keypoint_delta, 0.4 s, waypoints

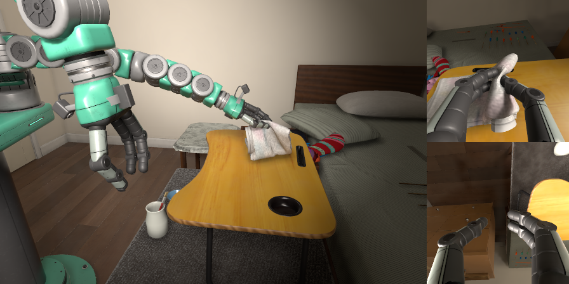R -136 205 372, 21 98 -4, 18 0 98, 34, tips 0 -26 145, 12 25 146, -12 25 147. L 169 286 840, 88 47 -8, -18 16 -97, 2, tips 0 9 145, 12 -8 148, -12 -13 143. Camera 661, 0 38 92, 100 1 0

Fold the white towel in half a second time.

R500500499499500497500500506t500500500i500501500m500500500 L492545459502498507500498499t500474484i500527486m500512495
